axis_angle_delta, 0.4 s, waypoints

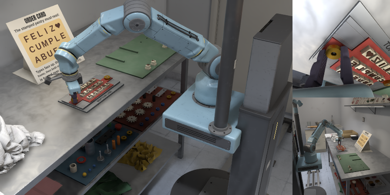R 521 362 890, 1 -1 -100, 81 -59 1, 27. Base. Camera -457 1304 1739, 46 -70 -55, -84 -54 -1

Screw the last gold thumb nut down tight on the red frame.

position: -0.1 0.0 0.0; rotation: -0.02 0.00 -1.00 6.7; gripper: 1.6
base: 0.0 0.0 0.0
